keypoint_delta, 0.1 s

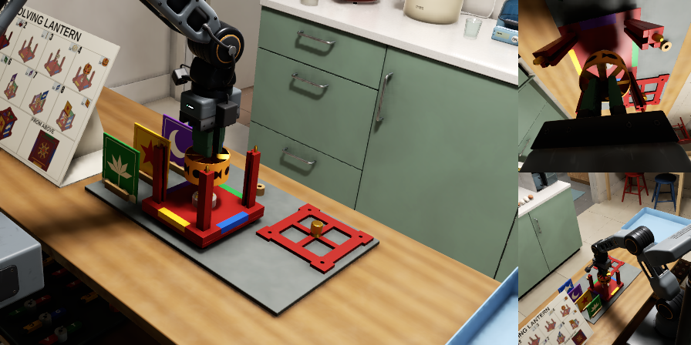R -42 497 1003, -1 100 1, 66 0 75, 15. Base. Camera 661, 5 47 88, 100 -10 0

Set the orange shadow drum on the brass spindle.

R500501500510500511490500488 B500500500
